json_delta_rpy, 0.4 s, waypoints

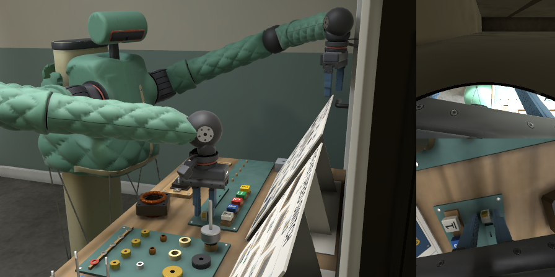R 743 -428 22, 0 0 -100, -96 -27 0, 25. L 881 125 246, 0 0 -100, 0 -100 0, 110. Camera 1260 -1222 491, -51 81 -29, 85 53 -1

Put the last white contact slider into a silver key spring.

{"right": {"position": {"x": 0.2, "y": 0.4, "z": -0.2}, "rotation": {"roll": -0.2, "pitch": -0.2, "yaw": 0.7}, "grip": 0.08}, "left": {"position": {"x": 0.3, "y": -0.3, "z": -0.2}, "rotation": {"roll": -0.1, "pitch": 0.0, "yaw": 0.0}}}
